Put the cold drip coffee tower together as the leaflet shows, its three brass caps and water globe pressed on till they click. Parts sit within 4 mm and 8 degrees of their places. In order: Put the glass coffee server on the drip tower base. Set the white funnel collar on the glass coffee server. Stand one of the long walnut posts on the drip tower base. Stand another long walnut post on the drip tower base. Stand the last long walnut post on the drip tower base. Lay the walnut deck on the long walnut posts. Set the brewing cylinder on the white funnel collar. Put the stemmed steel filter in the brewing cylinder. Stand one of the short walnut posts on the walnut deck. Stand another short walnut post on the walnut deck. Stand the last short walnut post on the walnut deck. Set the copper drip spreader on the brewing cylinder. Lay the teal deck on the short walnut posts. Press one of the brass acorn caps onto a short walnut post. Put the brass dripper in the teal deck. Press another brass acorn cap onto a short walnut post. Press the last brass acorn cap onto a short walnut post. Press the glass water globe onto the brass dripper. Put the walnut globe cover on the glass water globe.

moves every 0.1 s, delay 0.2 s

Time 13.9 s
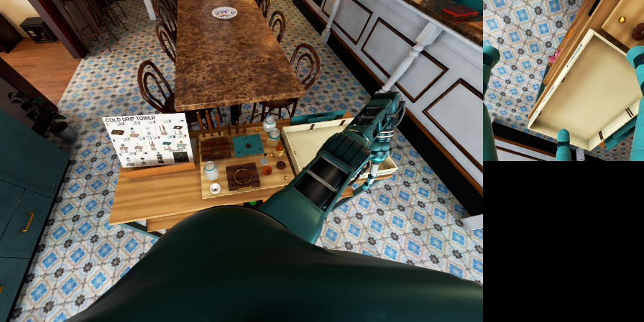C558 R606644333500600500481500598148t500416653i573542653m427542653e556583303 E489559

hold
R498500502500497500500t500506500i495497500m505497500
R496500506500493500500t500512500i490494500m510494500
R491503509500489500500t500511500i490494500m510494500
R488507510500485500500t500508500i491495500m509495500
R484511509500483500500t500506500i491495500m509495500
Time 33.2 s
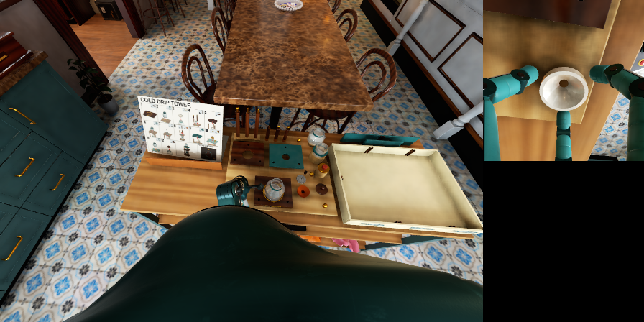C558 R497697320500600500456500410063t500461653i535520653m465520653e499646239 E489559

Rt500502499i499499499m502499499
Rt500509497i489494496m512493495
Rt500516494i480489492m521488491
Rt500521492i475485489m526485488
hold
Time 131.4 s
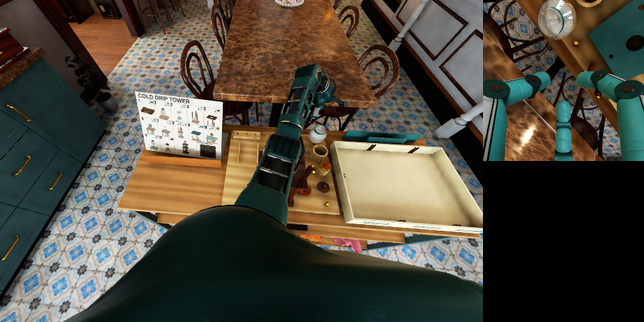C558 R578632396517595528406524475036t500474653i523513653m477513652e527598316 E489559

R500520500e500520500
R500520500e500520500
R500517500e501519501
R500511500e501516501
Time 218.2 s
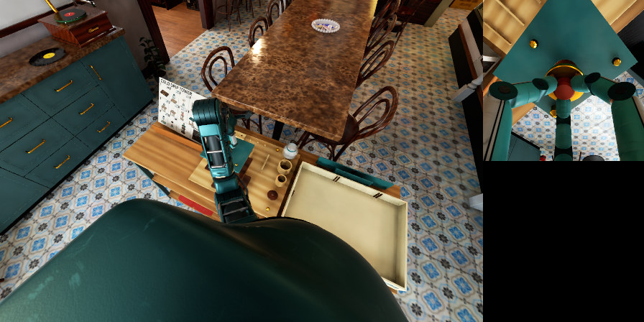C558 R485634352502600505479505402018t500483651i516509651m485508651e492628292 E538559

R500513499i475483481
R500510499i475483481
R500508500i475483481
R500505500i475483481m524487484
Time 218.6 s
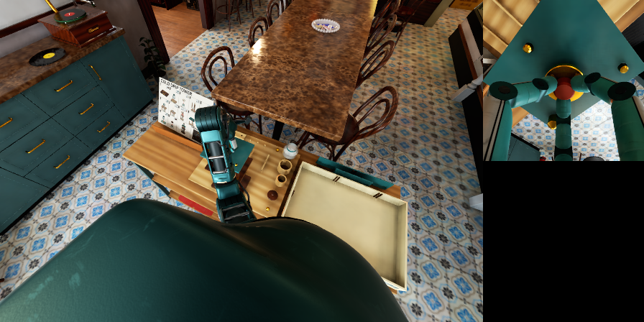C558 R485640352502600505479505402018t500483651i516509651m485508651e493631289 E538559

Ri475483481
Ri475483481
Ri475483481
Rt500515492i480486487m518490489
R500499500t500505498i493495497m507496497
Rt500499500i501500500m499500500
R500499500t500499500
Rt500499500i501501500m499501500
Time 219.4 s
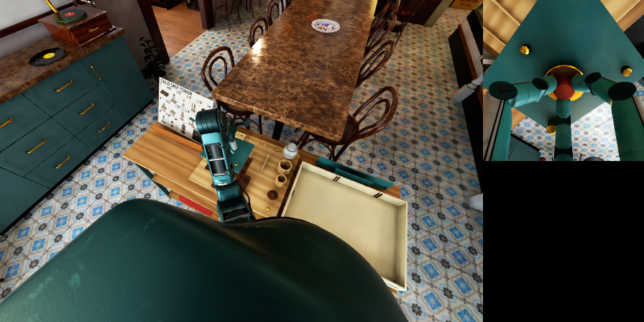C558 R485642352502600505479505402020t500482651i517510652m485509651e494632287 E538559

Rt500498500i501501500m498501500
Rt500494500i504502500m495503500
Rt500494500i505503500m494503500
Ri504502500
R500498500t500498501m497502501
R500488500
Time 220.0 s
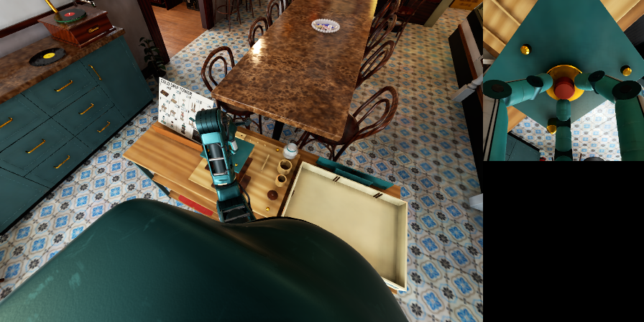C558 R485641352502600505479505402032t500475652i521512652m480512652e494632287 E538559

R503479498t500501501i498499501m501499501
R514479490500502500500t500503499i496498499m504498499
R528486480500505500500t500511496i487492494m514492494
R538497472501508500500t500503499i497498499m503498499
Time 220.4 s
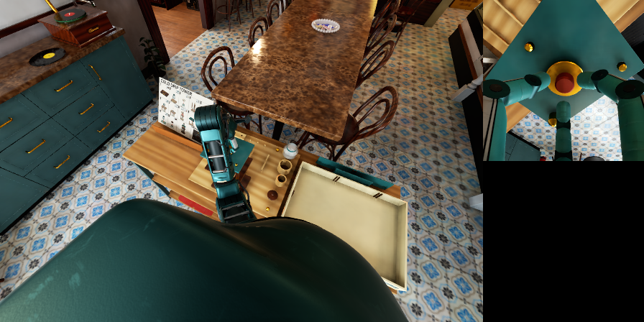C558 R485637351502600505479506402036t500474653i523513652m477513653e493630290 E538559

R543507469501509500500t500506498i493496497m507496497
R543516468501510500500t500495502i506503503m494503503
R542522469500510499500
R538528472500510499500
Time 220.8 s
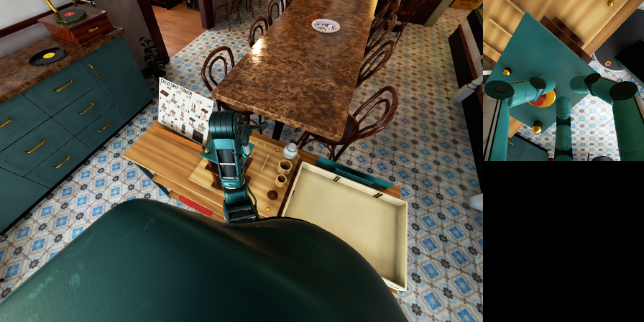C558 R499635341502600507469507405019t500481651i515509650m485509650e499634285 E538559

R536533474501509499500
R532538476501509499500
R530542478501508499500
R526545481501507499500
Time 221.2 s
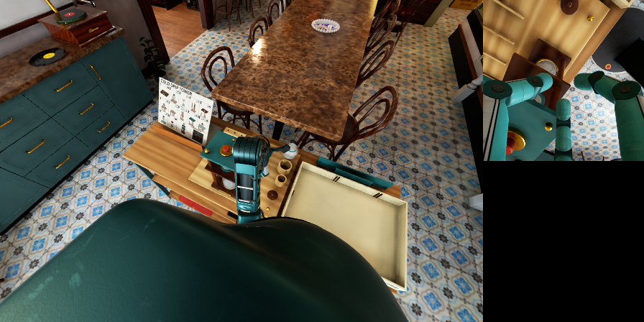C558 R515646330503600507456508410030t500476652i520512652m480511652e507642269 E538559

R522548483501506499500
R518550486502505499500
R515552489502504498500
R512553491
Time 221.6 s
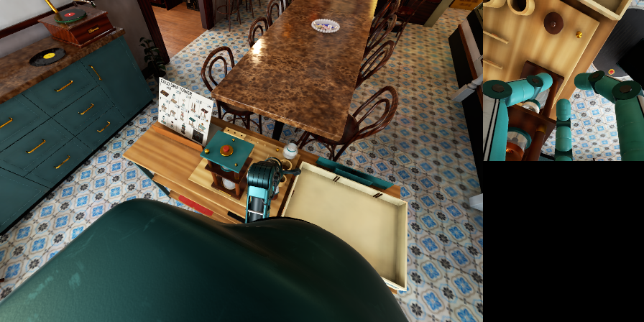C558 R526664322505600508447509416030t500476652i520512652m480512652e508646248 E538559

R510555493501502499500
R508555495502501499500
R506554496
R503551498
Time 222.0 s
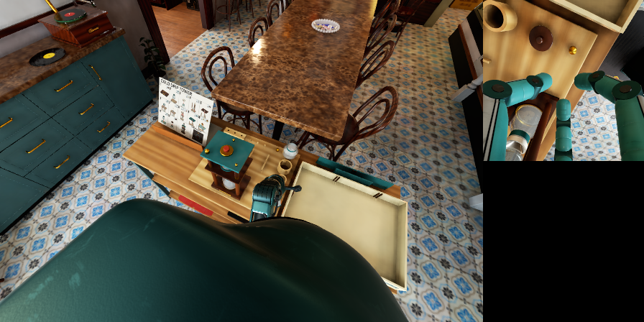C558 R532686317506599509444511418030t500476652i520512652m480512652e506646234 E538559

R501546499
R501536500501499499500
R500526500
R500514500
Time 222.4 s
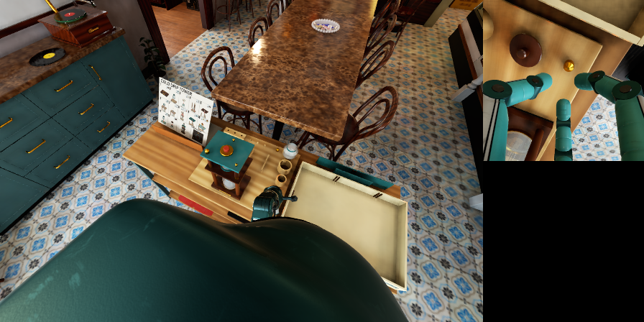C558 R534708316507599510444513418030t500476652i520512652m480512652e506645232 E538559

R500505500501500500500
hold
R500499500
hold
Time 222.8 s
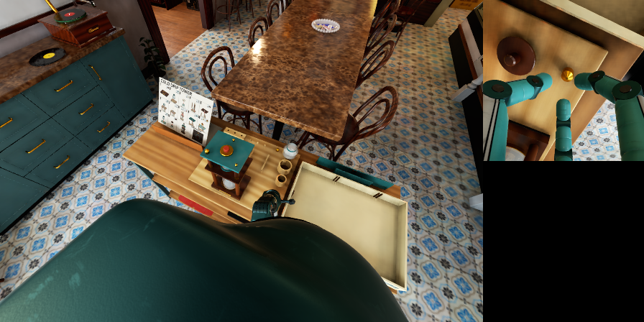C558 R534715316508599511444514418030t500476652i520512652m480512652e506645232 E538559

hold
R500508500
R499515500
R499519500
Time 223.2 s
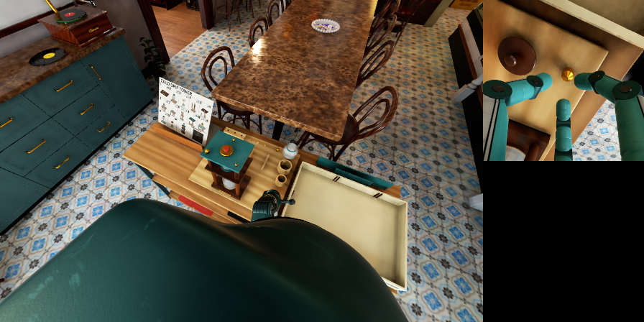C558 R534715316508599512444514418030t500476652i520512652m480512652e506645232 E538559

R500519500
R500517500
R500513500
R500507500
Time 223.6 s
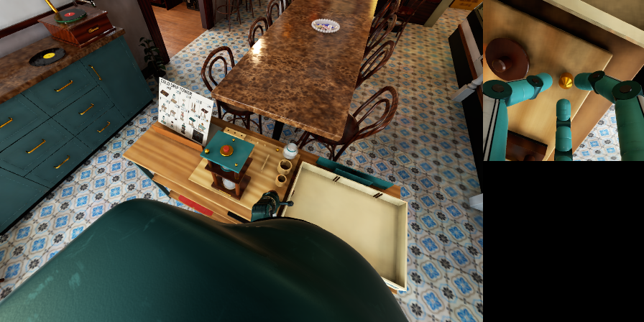C558 R534722316508599511444514418030t500476652i520512652m480512652e506646234 E538559

hold
hold
Rt500502500i498499500m502499500
Rt500508500i494496500m507496500
Rt500512500i490494500m510494500
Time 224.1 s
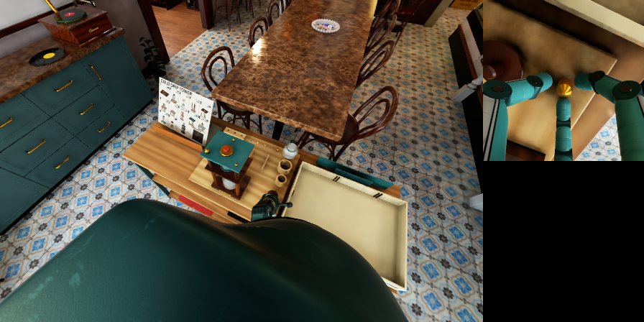C558 R534725316508599512444514418030t500476652i520512652m480512652e506646235 E538559

Rt500503499i496497498m505497498
Rt500511495i485491492m515491492
Rt500520488i475485482m525486482
Rt500525485i470483477m530483477
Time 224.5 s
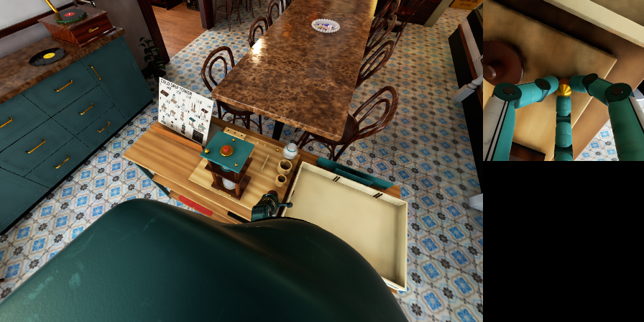C558 R534725316508599512444514418016t500484653i515508653m486508653e506646235 E538559

Rt500523486i471483478
hold
hold
R500488500
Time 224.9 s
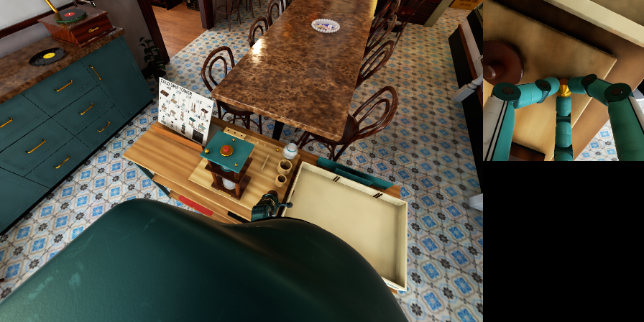C558 R534725316508599512444514418012t500486651i513507651m488507651e506646235 E538559

R500475500
R499462501
R499455501499500500500
R498449502
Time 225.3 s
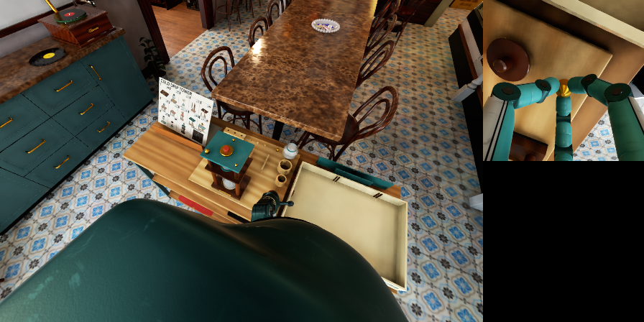C558 R534719316508599512444514418012t500486651i513507651m488507651e506646233 E538559

R498447503499499501500
R496445505499498501500
R495446507498498501500
R493446509498497501500
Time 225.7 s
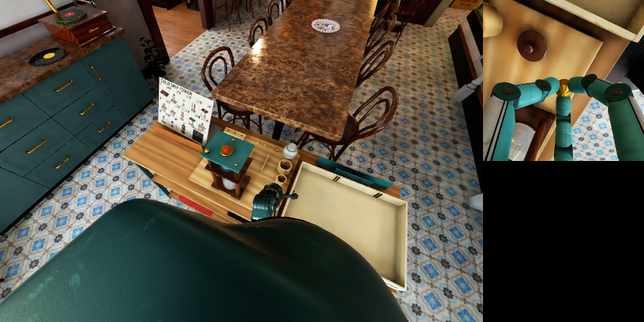C558 R533697317507599511445513418012t500486651i513507651m488507651e506645231 E538559

R491446510498497501500
R489447512498496501500
R487448514498495501500
R484450517498494501500
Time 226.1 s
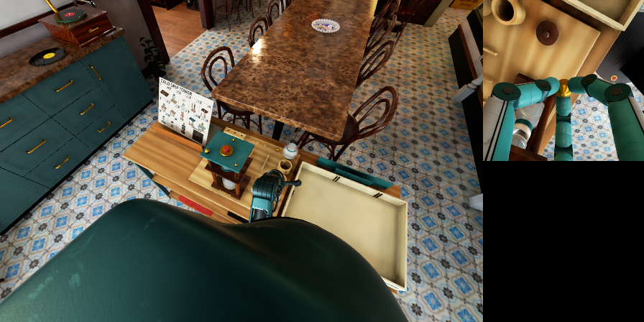C558 R529675320506599509448511415012t500486651i513507651m488507651e507646239 E538559

R481452519498493501500
R476455521498492501500
R472457522498490501500
R466463523498489501500
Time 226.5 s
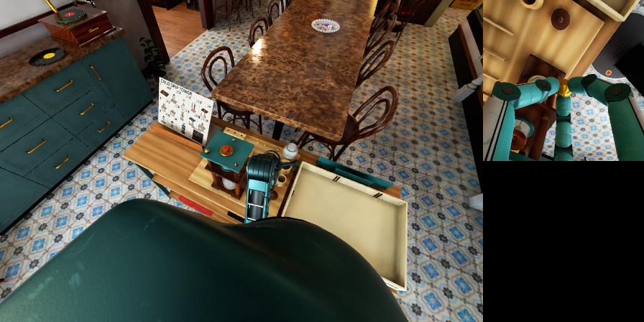C558 R522654327504600508456509411012t500486651i513507651m488507651e509645257 E538559

R462469522499488501500
R459479516499487501500
R459487509499488501500
R466494500499490501500
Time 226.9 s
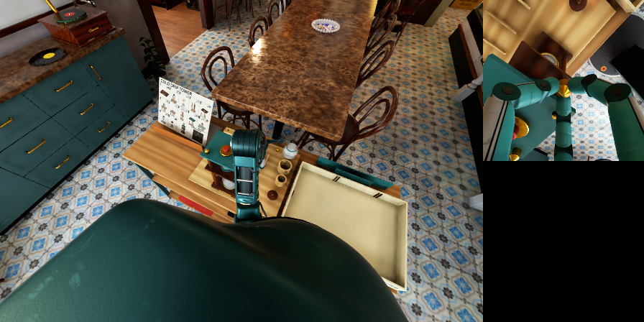C558 R508640336502600506471507405012t500486651i513507651m488507651e506639276 E538559

R476497495500493500500
R489500494500496500500
R497500497
R501500500500500501500
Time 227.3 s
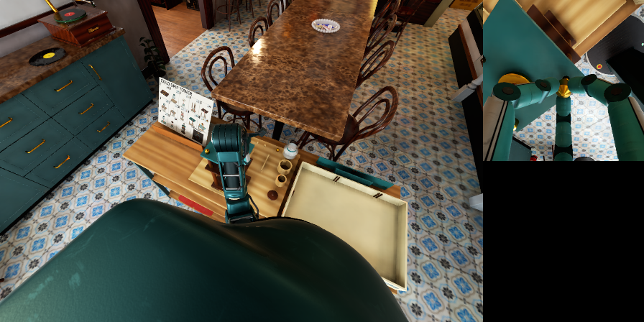C558 R495638336502600506484506402012t500486651i513507651m488507651e500637281 E538559

hold
R500501500
R499505499501500500500i472483479m528482478
R499510499503500500500i472483479m528482478
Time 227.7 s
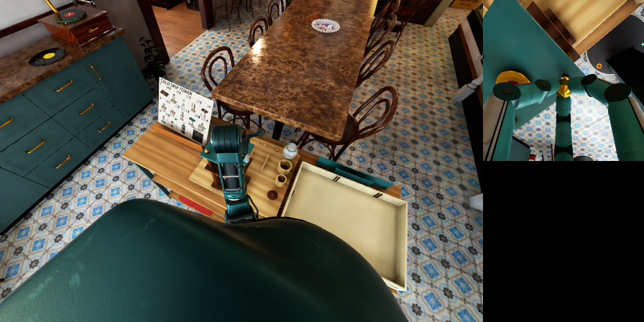C558 R495638335501600506484506401012t500486651i513507651m488507651e499637280 E538559

R500511499i472483479m528482478
R500509499i472483479m528482478
R500507500i472483479m528482478
R500507501i472482479m528482478
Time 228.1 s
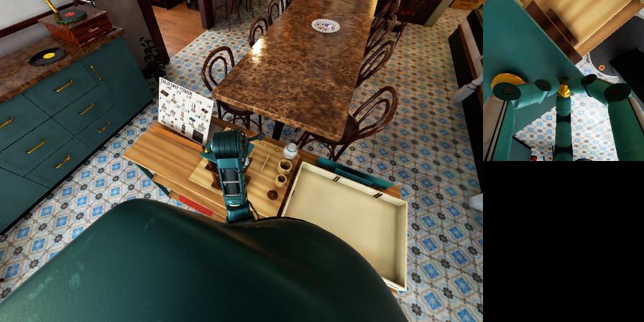C558 R495641335501600508484508402012t500486651i513507651m488507651e500639276 E538559

Ri472482479m528482478
Ri472482478m528482477
Ri472482478m528482477
Ri472482478m528482477
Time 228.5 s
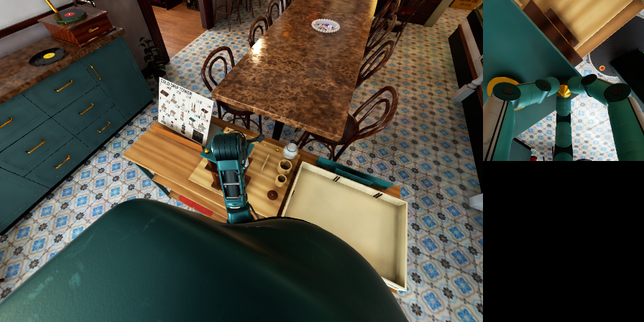C558 R495643335501600508484508402012t500486651i513507651m488507651e501640274 E538559

R500501500t500525484i470481476m530481475
R500504500t500526483i469480474m531480473
R500507500i469480474m532480473
R500510500i469480473m532480472
R500512500i469480474m532480473
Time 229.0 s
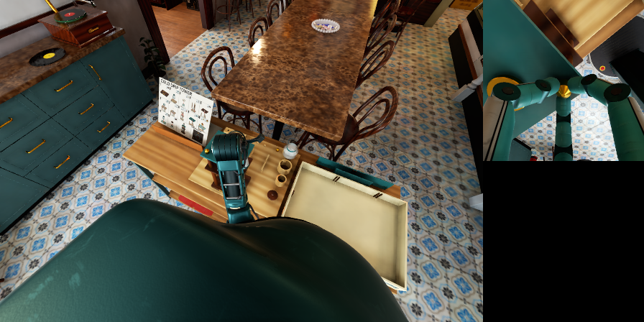C558 R495644336501600509484509402011t500486651i512507651m488507651e501640274 E538559

Ri469480474m532480472
hold
R500507501
R500503500
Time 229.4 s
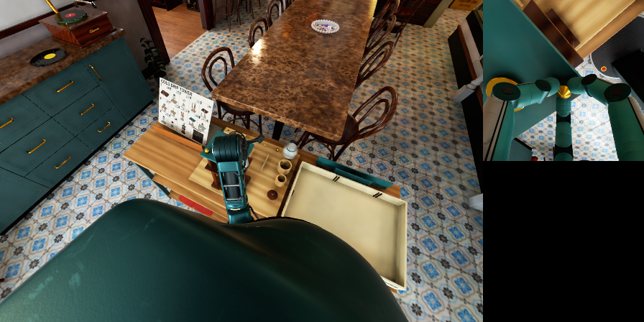C558 R495644336501600510484510402011t500486651i512507650m488507651e501640274 E538559

R500500500
R500497500
R500495500
R500495500
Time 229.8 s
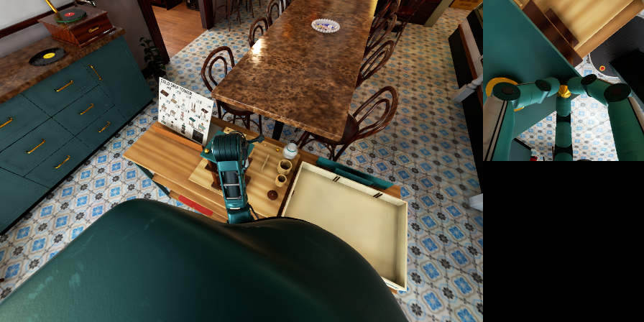C558 R495644335501600508484508402011t500486651i512507650m488507651e501640274 E538559

R500496500
hold
hold
hold
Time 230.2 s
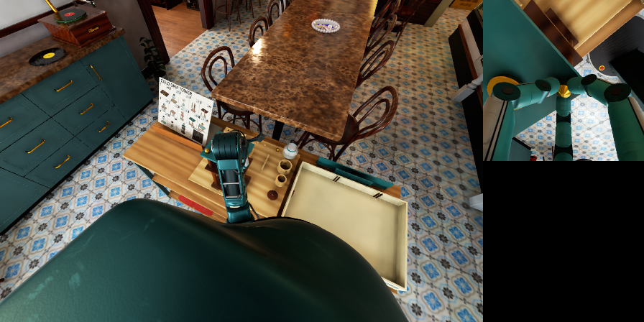C558 R495642335501600508484508402011t500486651i512507650m488507651e500639275 E538559

R500501499
R500503499t500520489i475485482m526485481
R500503499t500507497i490495495m510494495
Rt500499500i500500501m499500500
Ri501500500
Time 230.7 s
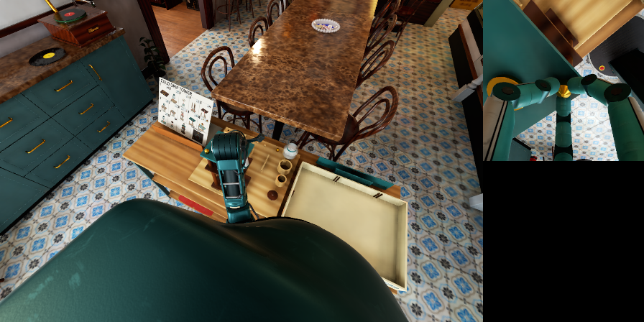C558 R495643335501600508484508402011t500486651i512507651m488507651e501640274 E538559

Rt500499499i501501499m499501499
Rt500499499i501501499m499501499
Rt500494500i505503500m494503500
Rt500492501i507504501m493504501
Rt500494501
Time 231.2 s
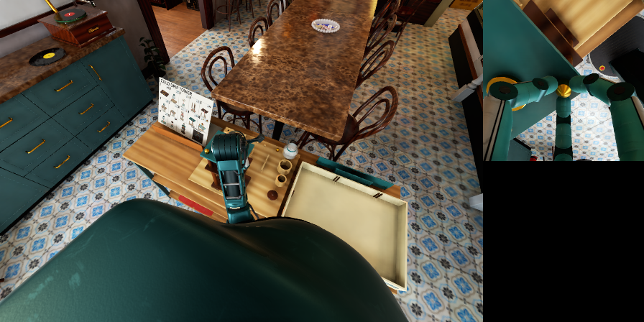C558 R495643335501600508484508402017t500483651i515509651m485508651e501640274 E538559

Rt500497501
hold
hold
R501488500
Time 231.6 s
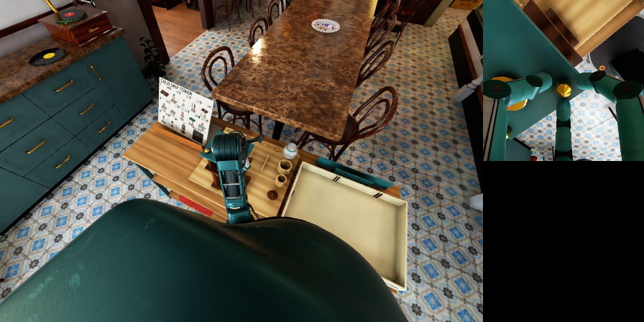C558 R495643335501600508484508402033t500475652i522512652m479512652e501640274 E538559

R504477500501501500500t500501500i499499500m501500500
R518475499503506500500t500503499i496498499m504498499
R535482498504511500500t500501500i499499500m501500500
R548487497505516500500t500503499i496498499m504498499
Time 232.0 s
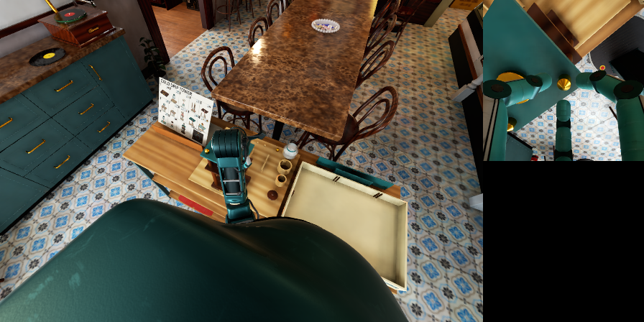C558 R496638335501600509483509402032t500476652i521512652m479512652e500638278 E538559

R554491496506518499500t500499501i501501501m499501501
R556493496506519499500
R556495496506519498500
R556496497505519498500
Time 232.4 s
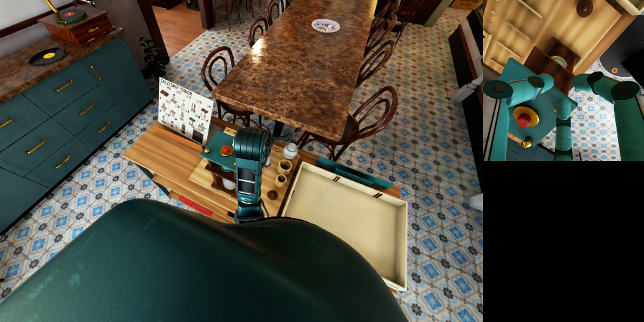C558 R516632334504599517461517409028t500477652i519511652m481511652e506638280 E538559

R556496497504518498500
R556495498502518498500
R556496498501518498500
R557496498500517499500
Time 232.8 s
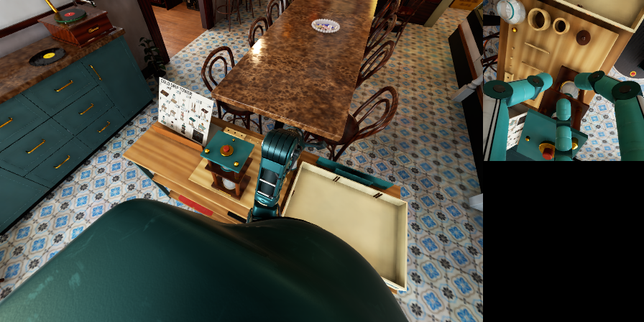C558 R540630333510597521439523424030t500476653i520512653m480512653e515638278 E538559

R557496497500516499500
R556497497499516500500
R556497498498515500500
R557497498497514501500
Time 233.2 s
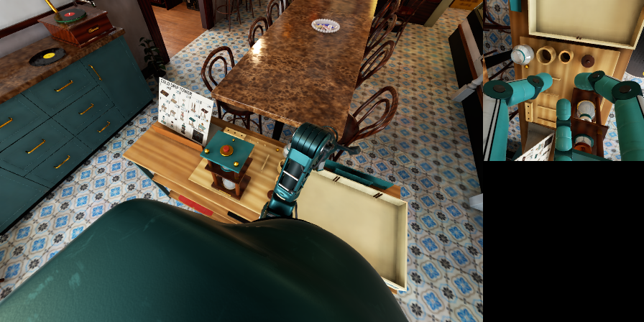C558 R563629332516597518423523441031t500476653i520512653m480512653e525635281 E538559

R556498498497513502500
R553500498496512502500
R548502498496510502500
R536505499497507502500
